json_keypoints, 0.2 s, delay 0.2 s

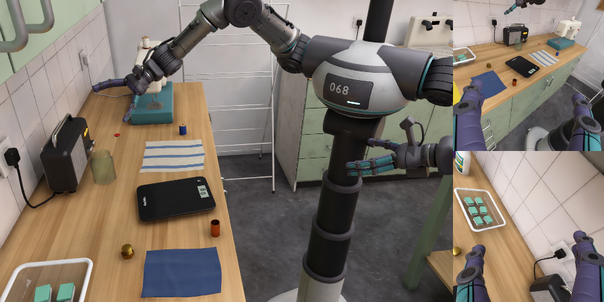R 464 -418 354, 90 -18 -41, 13 -77 62, 83, tips 0 -50 96, 8 49 97, -8 49 97. L 332 120 352, -4 -93 -36, -99 0 10, 83, tips 0 50 96, 8 -49 97, -8 -49 97. Camera 898 252 671, -68 -53 -51, -61 79 0
{"right": {"points": [356.6, -397.1, 402.4, 457.5, -378.3, 321.5, 470.9, -458.1, 385.6], "thumb": [0.0, -49.9, 96.1], "index": [7.6, 49.1, 96.8], "middle": [-7.6, 49.1, 96.8]}, "left": {"points": [336.2, 232.2, 394.7, 280.4, 120.2, 357.2, 383.1, 120.1, 346.6], "thumb": [0.0, 50.0, 96.0], "index": [7.6, -49.4, 96.7], "middle": [-7.6, -49.4, 96.7]}}

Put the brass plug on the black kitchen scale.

{"right": {"points": [420.2, -341.9, 351.3, 526.9, -328.7, 277.1, 512.4, -425.1, 310.8], "thumb": [0.0, -49.8, 96.1], "index": [7.6, 49.0, 96.9], "middle": [-7.6, 49.0, 96.9]}, "left": {"points": [335.8, 232.2, 395.2, 280.1, 120.2, 357.6, 382.7, 120.2, 347.2]}}
